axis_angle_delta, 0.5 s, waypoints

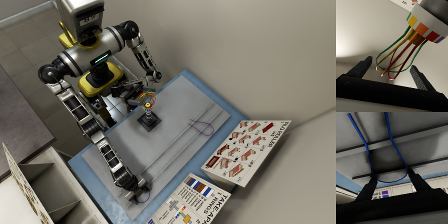R 686 -279 29, 50 0 -87, 1 100 0, 82. L 403 25 296, 85 27 46, -19 96 -21, 100. Base. Camera 734 -232 984, -26 35 -90, 72 69 6

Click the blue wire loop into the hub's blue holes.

right position: -1.2 0.9 6.0; rotation: -0.02 -0.99 0.10 4.5; gripper: 7.2
left position: -5.0 1.5 -1.7; rotation: -0.41 -0.34 -0.85 13.6
base: 0.0 0.0 0.0
